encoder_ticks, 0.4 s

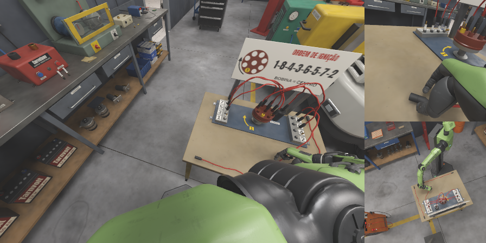R joints -60 71 52 58 77, 132 -584 28, -3 34 -94, 99 10 0, 12, tips 15 28 124, 15 66 126, 7 43 74, -10 40 66. Torso joints 776. Base. Head -18 56. Camera 117 -22 699, 53 -17 -83, -31 -95 0
1369,2852,2645,2712,2925,12,15,28,124,15,66,126,7,43,74,-10,40,66,776,0,0,2048,1842,2685

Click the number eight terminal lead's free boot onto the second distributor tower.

1371,2844,2664,2668,2899,12,15,28,124,15,66,126,6,43,74,-10,40,66,776,0,0,2048,1843,2685
